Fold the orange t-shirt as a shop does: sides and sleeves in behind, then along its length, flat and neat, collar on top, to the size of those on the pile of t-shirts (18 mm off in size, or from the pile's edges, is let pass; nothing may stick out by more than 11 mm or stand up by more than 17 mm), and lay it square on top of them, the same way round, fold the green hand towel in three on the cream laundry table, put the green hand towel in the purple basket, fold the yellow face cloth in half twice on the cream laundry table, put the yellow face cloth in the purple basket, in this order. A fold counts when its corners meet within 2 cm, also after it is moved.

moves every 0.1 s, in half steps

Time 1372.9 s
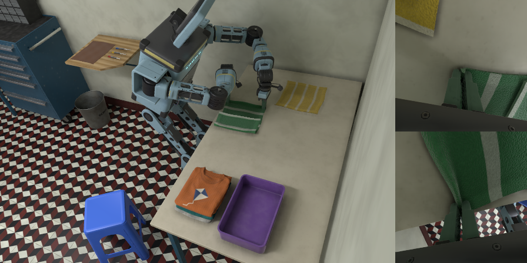C545 R499839641495599490460489409005e486773571 L552838617496599490460489409005e546763696

hold
R500504500 L500502500500500500490
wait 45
L502500500
R500502500
L500498500
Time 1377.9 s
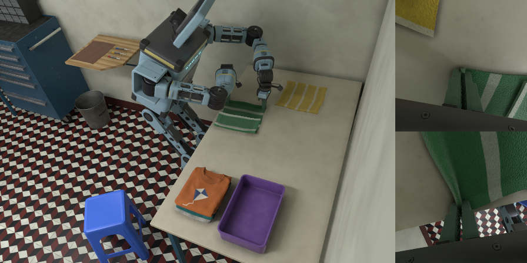C545 R499839641495599490460489409005e486773571 L552838617496599490460489409004e546764696

hold
hold
hold
R499496496 L500494498
R497488492502498500500 L497486494500498500500
R494478489 L494478487502498500500
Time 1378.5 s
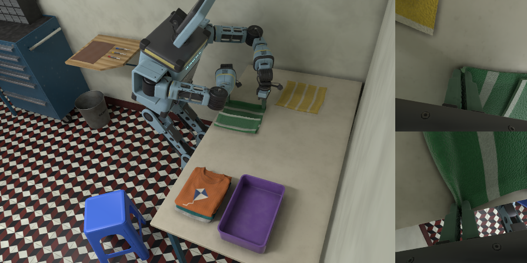C545 R499837640496599491461490409005e486772570 L552836616496599490461489409004e547763696

R493472483502498498500 L491474481504498499500
R492468477504498497500 L490470475504498497500
R488468474506500499500 L489468471504500497500
R487468470504500499500e493494459 L487468470506500499500
R487468468504500499500 L487468470506500499500e502476461
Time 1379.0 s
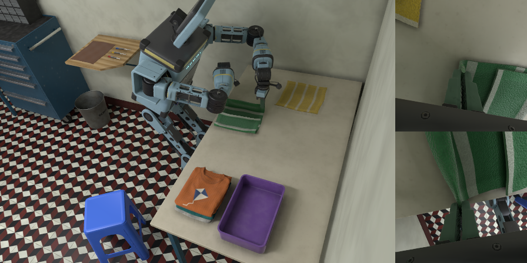C545 R496828633497600494461494408005e485769560 L549828609497600494461493408004e547759688

R487470468506500497500 L487468470506500497500
R487470470506500497500 L487466470506500497500
R487468470506500497500 L487470470508500497500
R487468470506500497500 L489468469508500497500
R487470470508500497500 L487470468508500497500
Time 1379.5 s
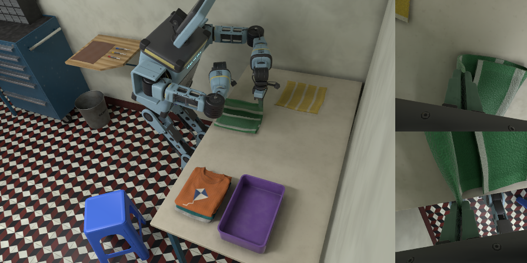C545 R492819624501600500461500408005e482765548 L546819600500600500461500408004e547753677

R487474468508500499500 L485474468508500497500
R484480464508500499500 L484482466508500497500
R484488462508500497500 L484486462510500496500
R483494460508500497500 L483494460509500494500
R484500462508500497500 L484500462509500494500
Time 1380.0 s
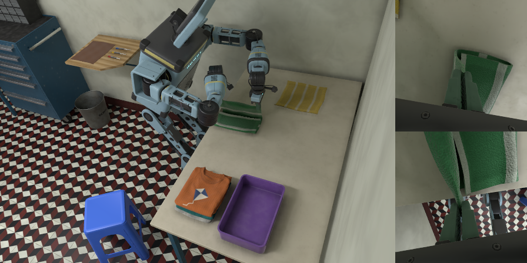C545 R488815614503600508461508408005e475764535 L541815590504600508461509408004e543750663

R484510464508500497500 L484510464508500497500
R484518466508500497500 L484518466508500497500
R485528468508500497500 L485528468508500497500
R487532468508500497500 L487532468508500497500
R487532468508500497500 L487532468507500495500
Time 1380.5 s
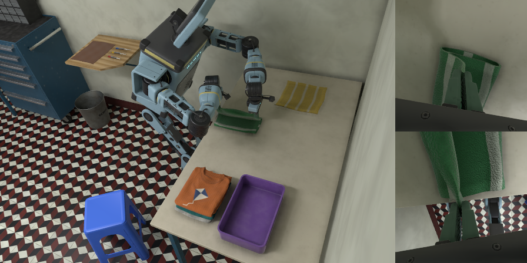C545 R484822605506599515461516409005e464768522 L538821581506599515462516409004e536753649

R487530468510500496500 L487530468507500495500
R487530468508500497500 L487530470508500497500
R487530470508500497500 L487530470508500497500
R490528473508500497500 L488530474508500497500
R490526477506500497500 L490526477508500497500
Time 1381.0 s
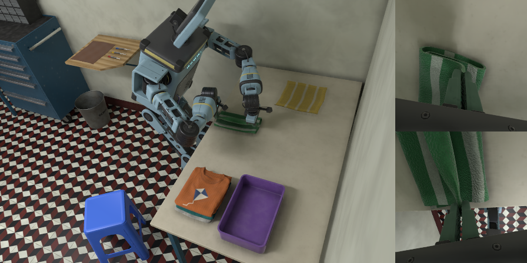C545 R481830597509597522462524411005e449772513 L534829573509597522462524411004e526758636

R491522483504500499500 L493520483
R494516489504500499500 L494516489502500498500
R499508494 L499508494
hold
L500500500
hold
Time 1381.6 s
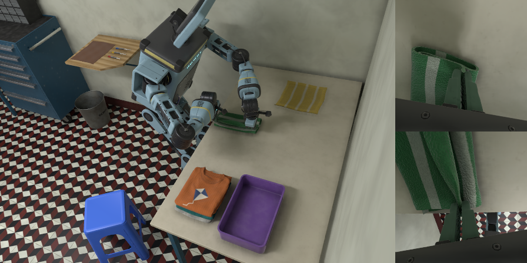C545 R480833594510597524462526411005e444774510 L533832570510597523463525411004e521761632

L500500500502500500500
L500500502
R502500500 L503502504
R504502499500500500507 L507504507500500500510
R502504500 L507504505500500500508
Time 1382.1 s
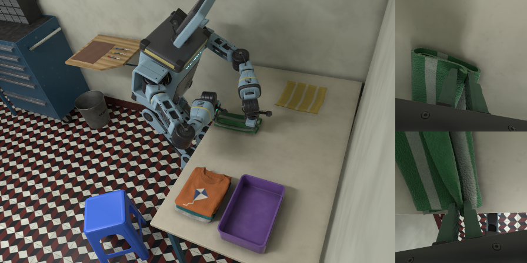C545 R481833594510597524462526411012e444774510 L534833571510597524463526411014e522761632

R500504498500500500506 L502502500
R497502494498500500500 L497502494498500502500
R494500489496500501500 L492500489496500503504
R491500483494500503500 L491500483494500503500
R489500480492500503500 L488500478492500503500
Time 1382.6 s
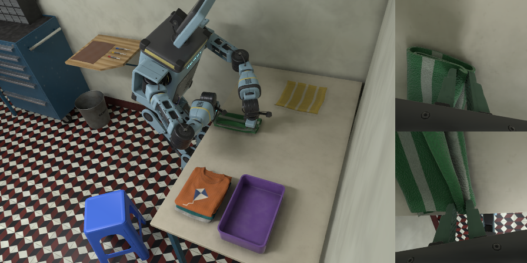C545 R480833592509597521462523410016e443773509 L533833569509597521462523410016e521761632

R486498476488500504500 L486498476488500504500
R486494474487500506504 L486494476487500504500
R488488476487500506500 L490486477487500506500
R489480482487500506507 L491478481487500506508
R494466489489500506500 L494466489487500506500
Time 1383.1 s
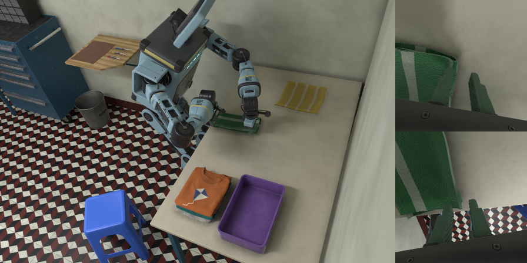C545 R476830586504600509461510408026e444770509 L530829563504600509461510408026e522760633

R500458500489500506506 L500458498487500506506
R506456511487500506500e552468522 L506456509489500506500
R509460515487500504500 L509462517488500504500
R506476511 L506476511
R501494504
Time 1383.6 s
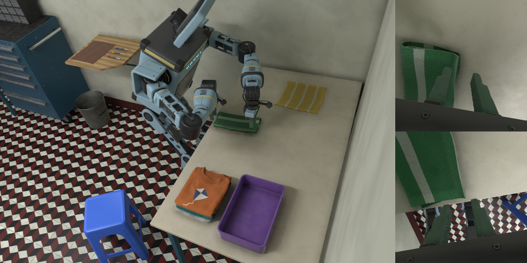C545 R477821588500600500461500408032e455763513 L531820565501600500461500408032e530755641

L498500498
hold
hold
hold
R502500500 L500502500
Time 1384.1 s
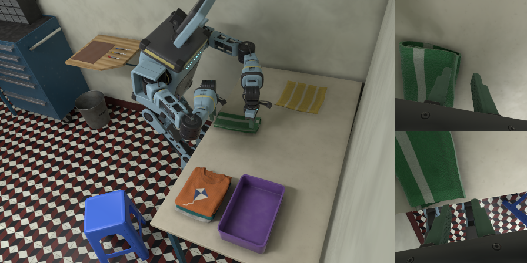C545 R477821588500600500461500408032e455763513 L531820565501600500461500408032e530755641

L502502500
hold
R500500502
hold
R500500500500500502488 L500500500500500500488
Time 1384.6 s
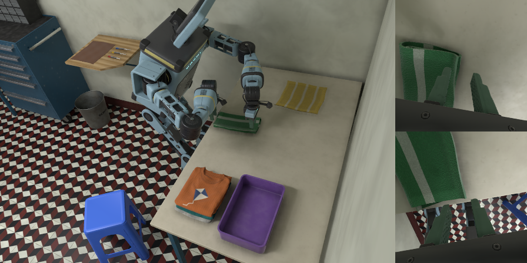C545 R477821588501600500461500408032e455763513 L531820565501600500461500408032e530756641

R502512498500498502500 L501512504500498500500
R506530497500494500484 L502530510500494500480
R507542495500494500500 L502540514500492502500
R507542495500494500500 L502540512500494500500
R506536497500494500500 L501538506500496500500
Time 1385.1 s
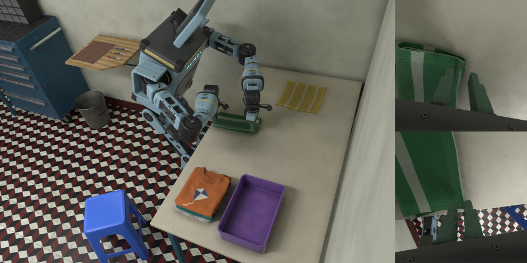C545 R479829587500600500465500406012e454767513 L531829567500600500465500406017e531760643

R499532496 L500532500
R497526496 L497526496
R497522494 L497520494
R497516494 L497516494
R499512496 L497512496
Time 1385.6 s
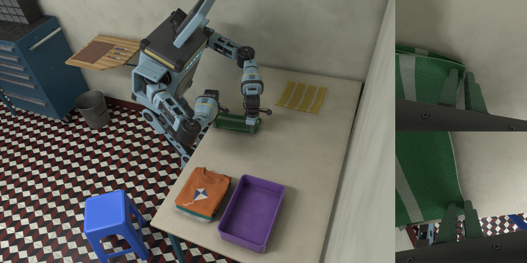C545 R478835586500600500466500406012e452770513 L531835566500600500466500406012e529763641

L500508498
R500502500
R498496500
R498488500
R498480502
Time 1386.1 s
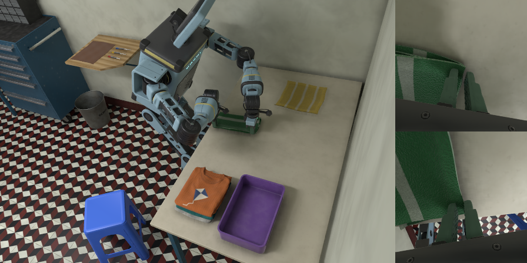C545 R478834586500600500466500406012e451770513 L531836566500600500466500406012e529764641

R499478504 L500500500
R498476511
R495478519
R495486531
R497494541
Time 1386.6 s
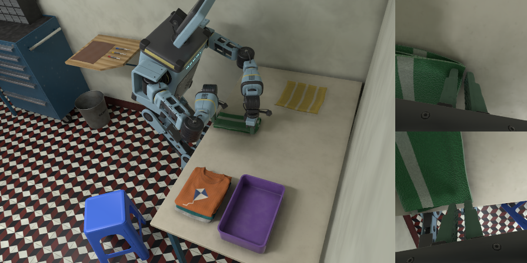C545 R477829591500600500466500406012e455769515 L531836566500600500466500406012e529764641

R498500551
R499502555
R501504555
R502506552
R503512546
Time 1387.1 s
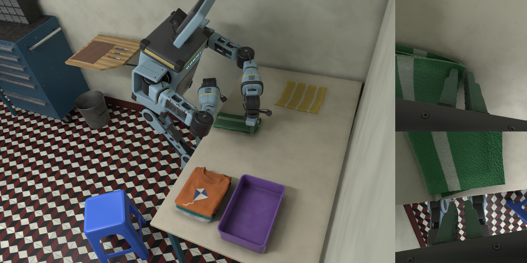C545 R477830606500600500466500406012e466773527 L531836566500600500466500406012e529764641

R504522538
R503524528
R501520520
R504518513
R505520507
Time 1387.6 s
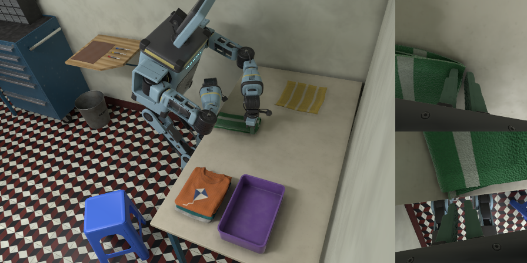C545 R478836612500600500466500406012e470778534 L531836566500600500466500406012e529764641

R506516501
R510508496
R513502496
R513500496
R513500496
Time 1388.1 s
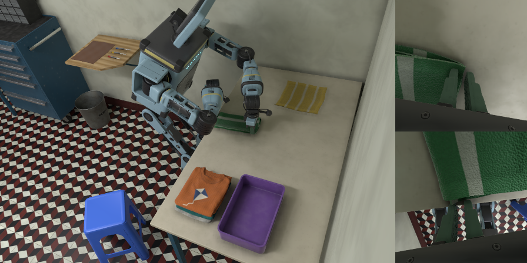C545 R481838611500600500466500406012e470778534 L531836566500600500466500406012e529764641

R513500494
R510500496
hold
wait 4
R498498498 L498500498
hold
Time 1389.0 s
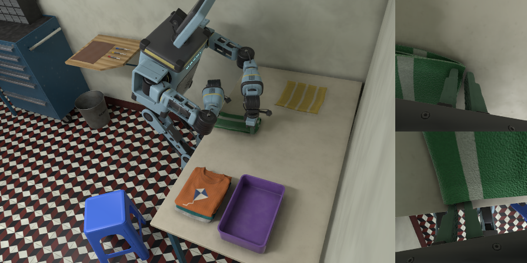C545 R482837611500600500466500406012e470777534 L531836566500600500466500406012e529764641

hold
hold
R496496503 L500492500
R492488503500502500503 L500484500500500500503
R492480501500508500500 L500478502500506500500
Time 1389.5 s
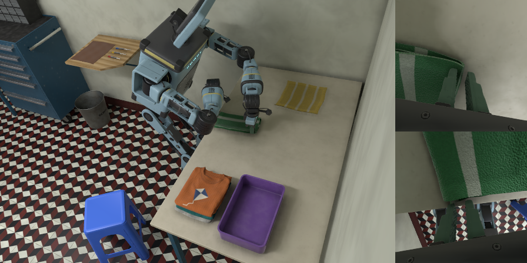C545 R481836611500600500465500406015e470777534 L531833566500600500465500406015e529763641

R493474497500514500504 L503474504500514500504
R497468492500522498500 L505470505500524500500
R500466490500530500503 L504472510500530500503
R502476489500532500500 L504482510498532500500
R502484489502532498504 L506488509498534502504
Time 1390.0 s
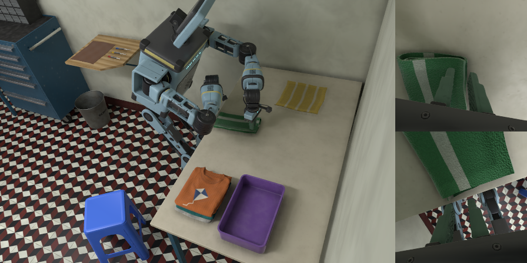C545 R481828609501600501443501418026e469775532 L532827568500600499443499418026e532759644

R502490489502534498500 L506492509499534504500
R504494487502534498503 L505494507497532505503
R504496489501532496500 L505496507496532503500
R504494489503532495503 L504498510498532502503
R504494487503532495500 L504498510498532502500
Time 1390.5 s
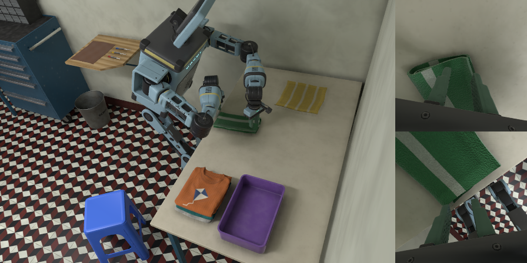C545 R482826605504600503420505440032e466777528 L533826570496600498421496439032e534759647

R502496488501532496503 L505498507497532505503
R502498489502532498500 L505498507497532505500
R503498491504532497503 L505498507497532505503
R502498489503532495500 L503498508496534503500
R502500489501532496503 L503500508498532502503
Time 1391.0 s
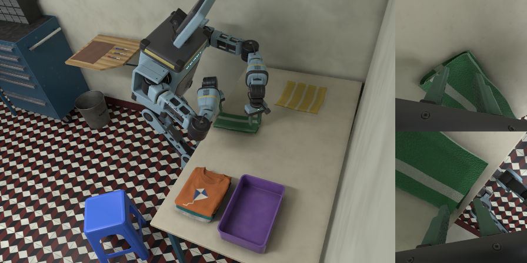C545 R483825602508600503406509467041e462779525 L534825572492600497406492467041e536759650

R503502491501534496500 L503500506499532504500
R501502492499532496500e495504497 L503502506499532506500
R501504492499532494500 L503504508501532506500
R503504493499532494504 L503506508501532506504
R501508492499532494500 L503508506499532504500
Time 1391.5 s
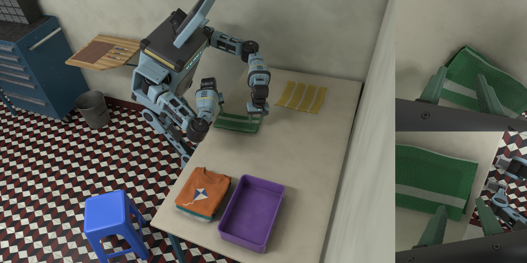C545 R483826600513599499401513497045e460781525 L535826574487599500401487497045e536760650

R501508492499532494500 L503510508499534504500
R501510494501532494500e498502498 L503510508501532506500
R501510494501532494504e504490497 L503510506501532506504
R501512494499530496500e502496500 L503512504501530504500
R501510494499526496500e499508504 L503510506501526504500
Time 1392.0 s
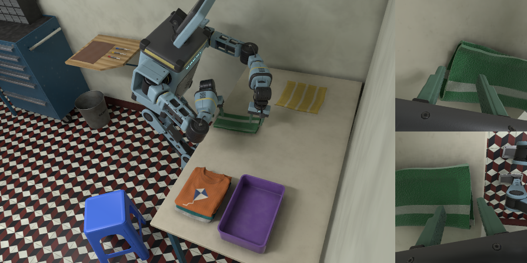C545 R483829598517598495405518526049e460782525 L536829576483598505405482526049e534762648

R499510496499520496500e496512503 L501508504501520504500
R500506498500514498500 L500506502498514502500
R500502500500508498500 L500504500498508500500
L500502502500502500500
L500500500
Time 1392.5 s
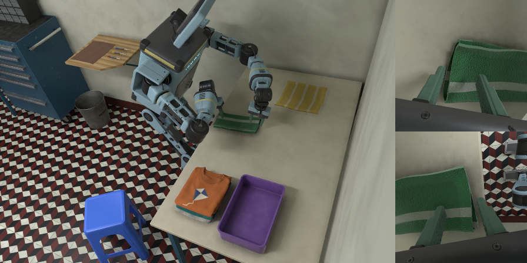C545 R483830598518598493408520535049e459784526 L536830577482598507408481535049e534763648

hold
R500502500 L500502500
R500514500 L500514500
R500526500 L500526500
R500528498 L500528500
